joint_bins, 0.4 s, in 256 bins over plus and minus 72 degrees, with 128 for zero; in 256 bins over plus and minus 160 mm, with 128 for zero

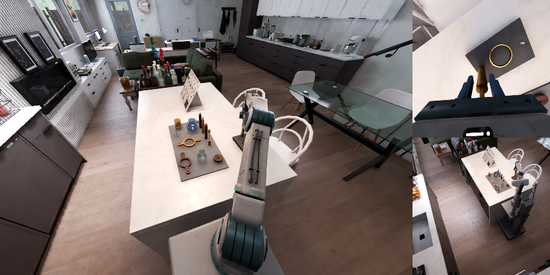R joints 37 60 11 47 -10 73 -93, 642 -376 115, 0 -1 -100, -90 43 0, 36. Torso joints 606. Base. Head -19 42. Camera 3 123 713, 70 -24 -67, -32 -95 0

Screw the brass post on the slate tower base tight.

133 129 142 128 115 130 51 82 128 128 128 128 128 128
